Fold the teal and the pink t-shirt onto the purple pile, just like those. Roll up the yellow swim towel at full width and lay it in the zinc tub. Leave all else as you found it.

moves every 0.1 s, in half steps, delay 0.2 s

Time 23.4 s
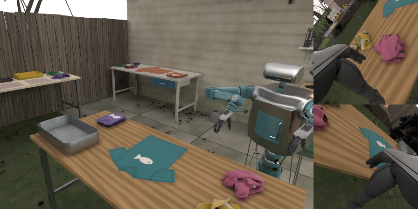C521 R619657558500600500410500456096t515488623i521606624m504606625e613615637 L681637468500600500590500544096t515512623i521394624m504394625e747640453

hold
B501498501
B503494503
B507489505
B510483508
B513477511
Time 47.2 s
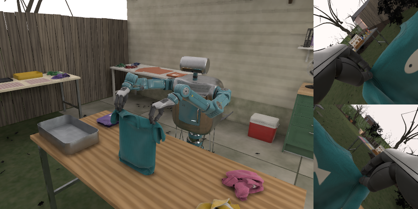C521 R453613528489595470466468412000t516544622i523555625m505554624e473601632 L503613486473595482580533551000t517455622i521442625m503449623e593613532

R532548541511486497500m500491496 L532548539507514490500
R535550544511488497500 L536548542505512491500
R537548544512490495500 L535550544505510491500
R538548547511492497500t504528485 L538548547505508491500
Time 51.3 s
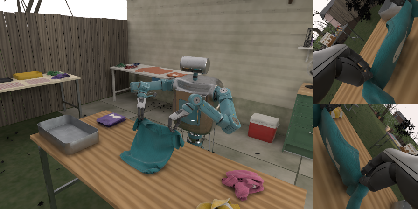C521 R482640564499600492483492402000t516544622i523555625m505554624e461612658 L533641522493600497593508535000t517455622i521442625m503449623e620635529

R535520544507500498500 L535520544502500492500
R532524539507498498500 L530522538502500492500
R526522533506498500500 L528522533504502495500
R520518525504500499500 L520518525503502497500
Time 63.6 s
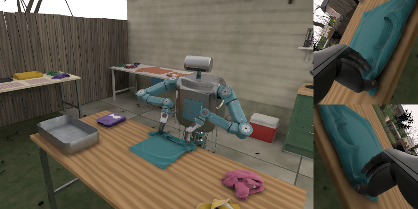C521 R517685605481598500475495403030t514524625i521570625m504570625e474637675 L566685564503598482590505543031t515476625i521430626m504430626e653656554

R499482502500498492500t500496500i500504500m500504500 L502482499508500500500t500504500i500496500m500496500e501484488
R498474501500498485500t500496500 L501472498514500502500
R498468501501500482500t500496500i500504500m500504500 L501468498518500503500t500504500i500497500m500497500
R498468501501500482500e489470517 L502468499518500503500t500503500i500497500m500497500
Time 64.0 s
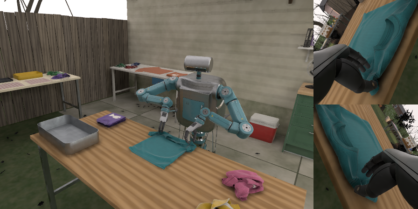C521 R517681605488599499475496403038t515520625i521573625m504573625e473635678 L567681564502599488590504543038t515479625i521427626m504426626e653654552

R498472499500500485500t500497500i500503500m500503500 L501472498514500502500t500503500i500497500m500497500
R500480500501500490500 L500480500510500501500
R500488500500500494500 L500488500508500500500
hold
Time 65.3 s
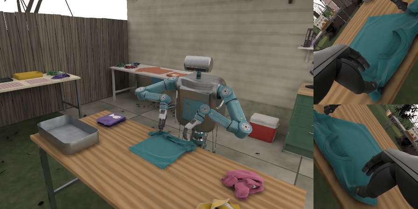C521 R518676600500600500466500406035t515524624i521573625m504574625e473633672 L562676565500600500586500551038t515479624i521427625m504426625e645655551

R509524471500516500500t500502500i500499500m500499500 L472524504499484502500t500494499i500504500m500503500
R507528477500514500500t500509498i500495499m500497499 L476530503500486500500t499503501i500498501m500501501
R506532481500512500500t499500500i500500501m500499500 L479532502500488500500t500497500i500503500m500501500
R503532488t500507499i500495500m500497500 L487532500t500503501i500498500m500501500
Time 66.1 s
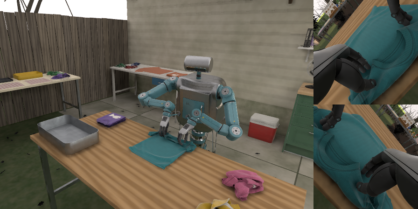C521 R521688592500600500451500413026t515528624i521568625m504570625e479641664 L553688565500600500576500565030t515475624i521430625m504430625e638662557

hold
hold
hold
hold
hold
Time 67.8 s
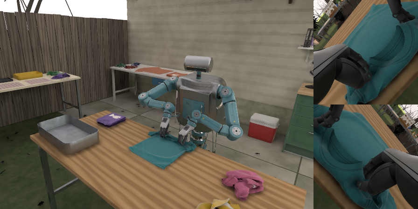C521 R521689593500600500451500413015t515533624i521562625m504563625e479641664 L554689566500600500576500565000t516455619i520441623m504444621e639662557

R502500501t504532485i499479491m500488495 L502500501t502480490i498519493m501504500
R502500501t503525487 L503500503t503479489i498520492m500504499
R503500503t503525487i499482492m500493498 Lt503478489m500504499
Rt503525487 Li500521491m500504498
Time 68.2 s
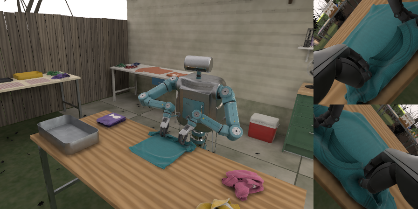C521 R522689593500600500451500413000t516542622i522556624m504555622e479641664 L554689566500600500576500565000t516454620i520441624m505447622e639663557

Ri496483492m501493498 L502502501t505477488i502522491m500505498
Rt504523488i493485493m501492497
Rt505523488i496483492 Lm501505498
Ri498482491m501490496 Lt504476487i501523490
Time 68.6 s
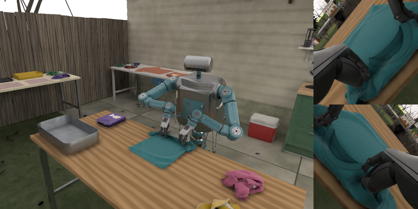C521 R522689594500600500451500413000t513546620i521553623m504555623e479641664 L554689567500600500576500565000t515454621i517440625m504448622e639663557

Rt506524488i495483492 L500500500
Ri498482491
Lt503479488m500503499
Rt506524487i498481491m500488495 Lt504483490i494516492
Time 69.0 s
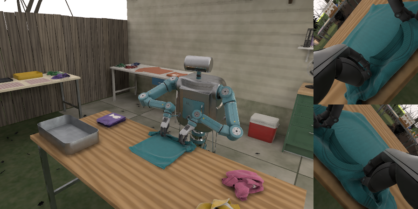C521 R522689594500600500451500413000t513546621i522552624m504556624e479641664 L555689567500600500576500565000t516449619i525445624m505450621e639663557

hold
Ri498480490 Li493515493
Rt507526486 Lt502491495i496507497m500504498
Lm500504499
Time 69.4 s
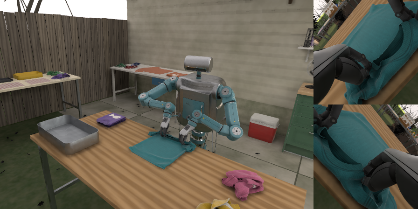C521 R522689594500600500451500413000t512546621i521552624m502555625e479641664 L555689567500600500576500565000t517439614i524456619m504451621e639663557

Lt499520510i497490505m500495504
Ri498479489 Lt499517510i497493505m500498504
Li497496504m500500503
Lt500512507i498501501m500502502
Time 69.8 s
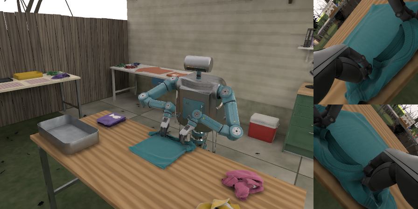C521 R522689594500600500451500413000t512546621i521552624m502555625e479641664 L555689567500600500576500565000t515442617i524452623m504450623e639663557

Lt501511506i499504499m500503501
Lt501510505m500501500
Lt502500499i498512495m501505497
R501494502 L502494501t504487492i496520491m502509495
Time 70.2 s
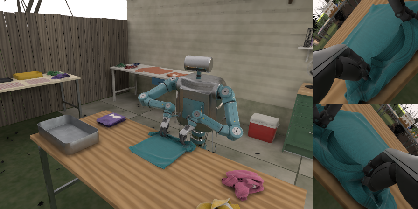C521 R522689594500600500451500413000t512546621i522552624m502555625e479641664 L554689567500600500576500565000t514443620i522449626m503452626e639663557

R503486503500498500500 L501484502500502500500t505480486i495525487m502512493
R505474506500494500500 L505472506502506499500t504481488
R507464511502490499500 L507464511503510497500i495523488
R510462515505486497500 L511464512504514495500e496480480
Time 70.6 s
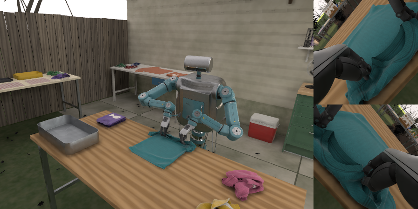C521 R523687594500600500452500412000t512546621i522552624m502555625e478640664 L555687567500600500577500564000t515442619i523452625m505454625e638662556

R514466517507484498500 L514468517504516495500
R514480517507486498500 L514478517504514495500
L509490511
R501498502501498498500 Lt501514506i500498500m500493503
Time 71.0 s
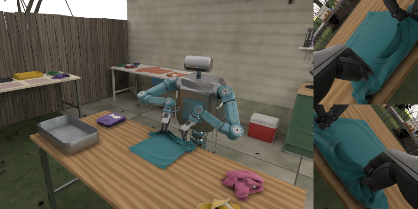C521 R525680597501600504461504408000t512546621i522552624m502555625e477636665 L558680570503600502583496556000t514442619i522452625m504457623e638658553

R500500500 Lt501515507i500497500m499490504
Lt501513506i500499498
R500500500 Lt500511504i500502498m499491503
Lt499516505i501499500m499491504
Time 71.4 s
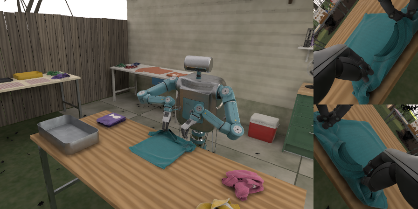C521 R526679598502600505463505407000t512546621i522552624m502555625e476636665 L558679571504600503584495554000t514442620i522450625m504458621e638658553

hold
Lt498512504i501501501m498492504
Lm498492503
L500500500499498502500t497512503i501501500
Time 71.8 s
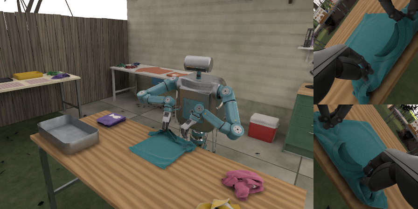C521 R525679598502600505463505407000t512546621i522552624m502555625e476636665 L558679571504600503584495554000t514442620i524450624m504457620e638658553

L500500500497496503500t497515504i500498501m498491504
L500500500497496503500t497517504i501496501m498490504
L498500499497496503500t496524504i502489501m498484504
L497500497497494503500t496519505i502494502m498488505
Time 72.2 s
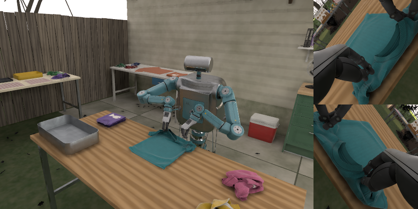C521 R526679598502600505463505407000t512546621i522552624m502555625e476636665 L558679571502600502583497556000t515444619i525450625m504456620e638659554

L495500496499494502500t496523505i502488502m498486504
L495500496499494502500t498512502i499495500m500493501
L493500496498494501500t501511500i499492499m501491500
L493502496498492501500t502503501i498498500m501497501
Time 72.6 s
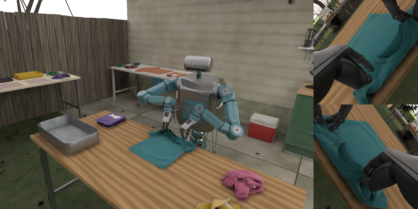C521 R526679598502600505463505407000t512546621i522552624m502555625e476636665 L557679570500600501580499559011t511466623i526440627m502440624e637659554

L490502493500492500500t502506501i499494500m501494501
L486506490500492500500i499496500
L484512485500490500500t501507500i499492499m501492500
L486518485500492500500t501501500i498498499m501499500
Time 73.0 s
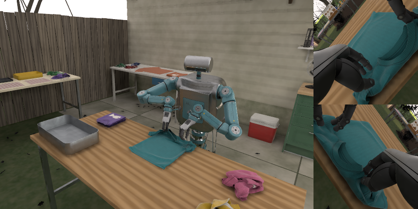C521 R526679598502600505463505407000t512546621i522552624m502555625e476636665 L555680569500600500577500564024t513473624i524434626m503434625e635660555

L490522491500494500500t501504500i498495500m501496500
L493524494i498497500
L497528497m500497500
L500528500t501501500
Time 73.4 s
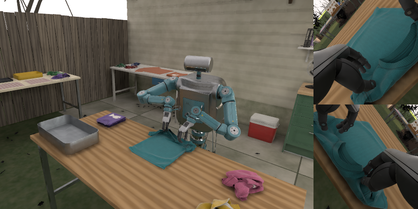C521 R526679598502600505463505407000t512546621i522552624m502555625e476636665 L553684566500600500574500567033t514477624i522429626m504429625e634662556

L500524500t501501500
L500516500
L500508500
hold
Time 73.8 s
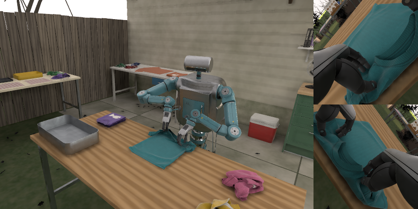C521 R526679598502600505463505407000t512546621i522552624m502555625e476636665 L552689566500600500574500567036t515478624i521428626m504428625e636663557

hold
L500500500
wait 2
Lt500499500i500502500
L502500501t501494499i500505499m500501500
Lt501490498i499507498m500503499
Lt501489498i499507498m500504499
hold
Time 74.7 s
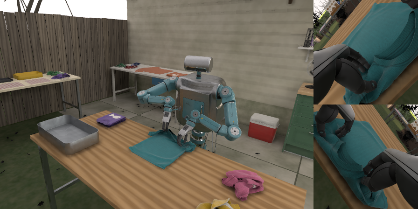C521 R526679598502600505463505407000t512546621i522552624m502555625e476636665 L553689567500600500574500567031t515475624i521431625m504428625e636663558

Lt500495499i500503500m500503500
Lt500497500i500503500m500503500
L501500502t500497500
Lt500497500i500503500m500503500
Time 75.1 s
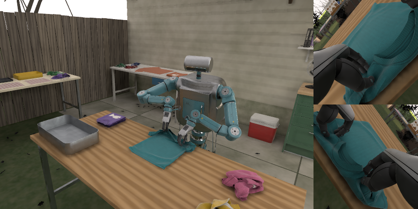C521 R526679598502600505463505407000t512546621i522552624m502555625e476636665 L553689567500600500574500567016t516466622i521437624m504432624e636663558

L501500502t500497500i500503500m500503500
Lt500497500i500503500m500503500
L501500502t500497500i500503500m500503500
Lt500497500i500503500m500503500
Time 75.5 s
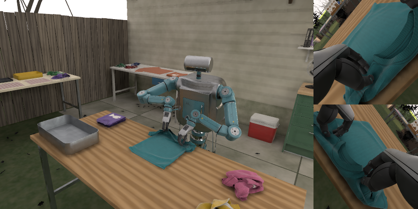C521 R526679598502600505463505407000t512546621i522552624m502555625e476636665 L553689567500600500574500567010t516463622i520441624m504436624e637663558

Lt500497499i500503499
L502500501t500497499i500503499m500503500
Lt500497499i500503499
L501500502i500502500
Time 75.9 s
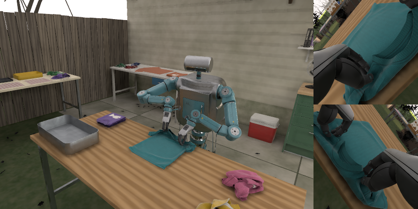C521 R526679598502600505463505407000t512546621i522552624m502555625e476636665 L553689567500600500574500567003t516459622i520444623m504439624e637663558

Li500503500m500502500
L501502502t500497499
Lt500496499i500503499
L502500501i500504499m500502499
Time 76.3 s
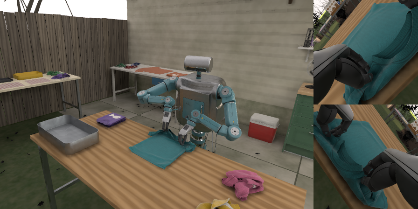C521 R525679598502600505463505407000t512546621i522552624m502555625e476636665 L553689568500600500574500567001t516459622i521444624m504442624e637663558

hold
L502500501
Lt500495499m500501500
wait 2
Lt500495498i500505498m500501500
Rt506521490i498484492m502490495 L499496502
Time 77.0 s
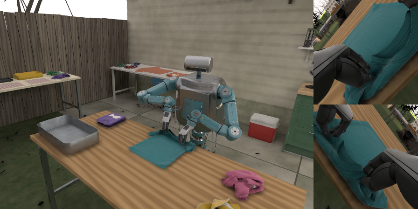C521 R526679598502600505463505407000t512546621i522552624m502555625e476636665 L554689568500600500574500567000t516459622i521444624m504443624e637663558

Rt506516493i498487494m502492496 L501488502500502500500
Rt505513495i499489495m502493497 L505476506502506499500
R501498502t505511496i499490496 L508466509502510499500m500501500
R503498503502498501500t505509497i499491497m501494498 L511462512503512497500
R505500506502496499500t504508497i498492497 L516466517504514495500e497482482
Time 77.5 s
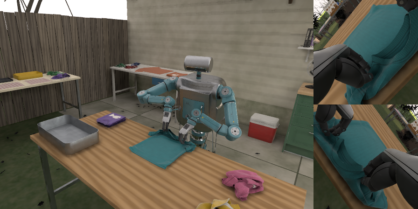C521 R526679598502600505463505407000t512546622i522552625m503555625e476636665 L555685569501600501577499564000t516459622i521445624m504444624e636662557

R508500509502494499500t504507498 L518476522504516493500
R511500514505492497500 L520488525504520493500
R517502520507488498500i499493497 L523498528507520492500
R525502528509482497500t505507498 L526500531507522490500
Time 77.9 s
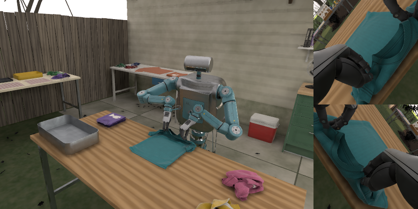C521 R527679600502600506466507406000t512545622i521553625m503555626e476636665 L558680573505600503582495556000t516459622i521445624m504445624e636659554

R528504531511480497500 L528502533506522487500
R526506531511480497500t504506498 L526504533506518487500
R525512528511482497500 L524510530505516489500
R523520528511486497500 L523518530505514491500
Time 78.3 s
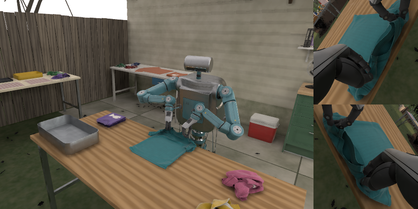C521 R532680606503599514478514403000t512545622i521553625m503556626e476636666 L564680579513599506589486542000t516459622i521445624m504445624e638659554

R522526523511490499500 L520526525505512491500
R519528520508492500500 L517530522504508493500
R512524514506494500500 L512526516502506494500
R509520511504496499500 L509518511501504496500
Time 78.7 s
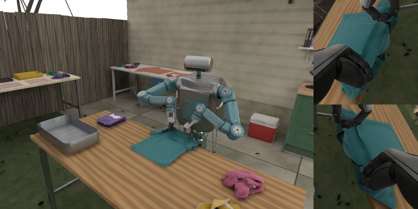C521 R537684611503598521488522403000t512545622i521553625m503556626e477638665 L569684585520598507592478533000t516459622i521445624m504445624e640660555

R507512506502496499500 L505512506
L502506501
R499500502500500500500
hold
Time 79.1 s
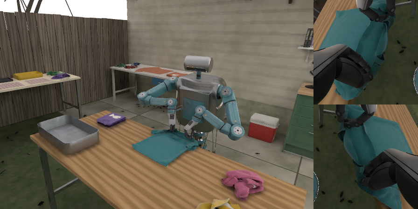C521 R539688614502597524491524403000t512545622i521553625m503556626e478640666 L570688587523597508592476531000t516459622i521445624m504445624e641661556

R500500500
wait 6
Lt500495499
Li499504499
Lt499498499i500502499m500499500
Lt499504501i500499500m500497501
Lt499508502i500496501m500495501
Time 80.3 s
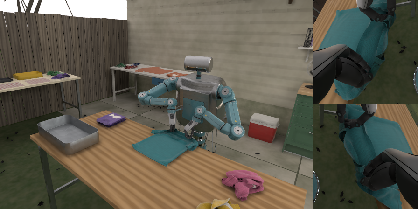C521 R538688614502597524490524403000t512545622i521553625m503556626e478640666 L570688587523597508592476531000t516459623i521444624m504444624e641661556

Lt499509502i500494501m500495501
L500498500t500508501i500494501m500495501
hold
Lm500498500
Lt500502500i500498500m500498500
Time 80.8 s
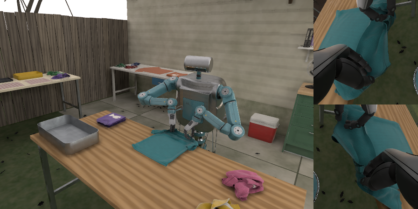C521 R538688614502597524490524403000t512545622i521553625m503556626e478640666 L570687587523597508592476531016t515469624i521438625m504438625e641661556

L500496500t500503500i500497500m500497500
L501490498500502500500i500498500m500498500
L498472491499504504500t500505500i500495500m500495500
L494456484498506508500t500502500i500498500m500498500
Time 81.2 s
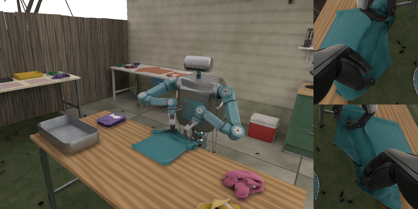C521 R538688614502597524490524403000t512545622i521553625m503556626e478640666 L570687587523597508592476531021t515471624i521435625m504435625e640661555

L492456479497508512500t500504500i500496500m500496500
L489468474497510512500t500502500i500498500m500498500
L483482466497510510500t500503500i500497500m500497500
L475488457498510508500
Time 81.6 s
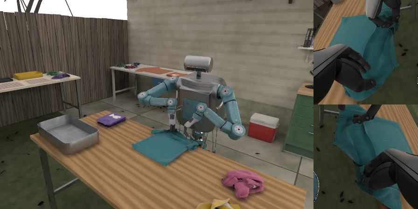C521 R538688614502597524490524403000t512545622i521553625m503556626e478640666 L569679583517598505595482526028t515475624i521432626m504432625e641657552

L469492451498510508500t500502500i500498500m500498500
L464494446498510508500t500502500
L458494437497512510500i500499500
L455496433499512510500i500499500m500499500
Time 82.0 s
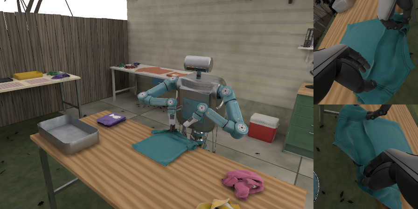C521 R538688614502597524490524403000t512545622i521553625m503556626e478640666 L563677574511599502597488519033t515477624i521429626m504429625e643653550

L452496429500512508500
L449496426498512508500
L447496426498512508500
L447498426500512508500t500501500
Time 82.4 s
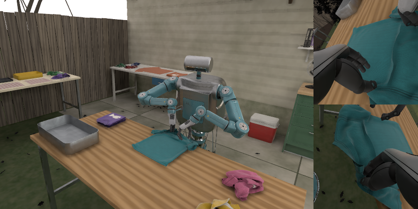C521 R539688614502597524490524403000t512545622i521553625m503556626e478640666 L553676560506600501599494511035t515478624i521428626m504428626e640650547

L449498426500512506500
L450498429499512504500
L451500433499510504500
L453502434499510502500
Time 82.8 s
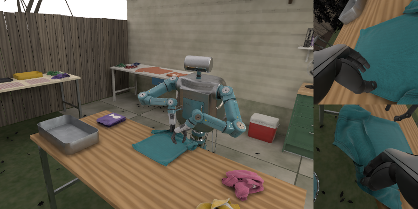C521 R539688614502597524490524403000t512545622i521553625m503556626e478640666 L542675544501600501600499502036t515478624i521428626m504428626e632647546

L450506431499512502500
L446512428498514499500
L447522426498512499500
L448526428498512499500
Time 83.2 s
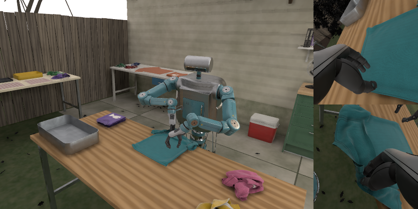C521 R539688614502597524490524403000t512545622i521553625m503556626e478640666 L531676529500600501600500493036t515479624i521428626m504428626e619643545

L457532439499510502500
L467536455499508502500
L483542474
L493542489
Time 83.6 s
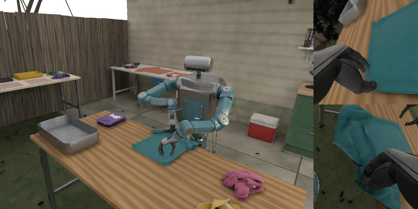C521 R538688614502597524490524403000t512545622i521553625m503556626e478640666 L521682516500600501599500484036t515479624i521428626m504428626e601635549

L499538496
L500530500498500499500
L500518500
hold
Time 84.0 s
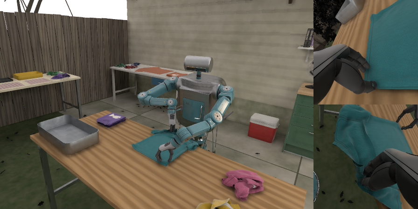C521 R539688614502597524490524403000t512545622i521553625m503556626e478640666 L519690514500600501599500483036t515479624i521428626m504428626e597635551

Li500499500m500499500
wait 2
Li500498500
Lm500498500
Rt504505499i500493498m501495498
Rt504499501i500498499m501498499
Rt504493502i500502500m501501499 Lm500499501
Rt503492502i499504500m501502499
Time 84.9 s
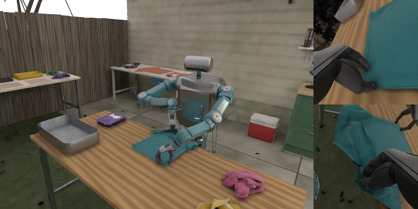C521 R539688614502597524490524403000t512544623i522554626m503556626e478640666 L519691513500600500599500483036t515479624i521428625m504427625e597635552

Rt503493501
Rm500501500
Rt500496500i500503500m500503500
Li500498501m500499501
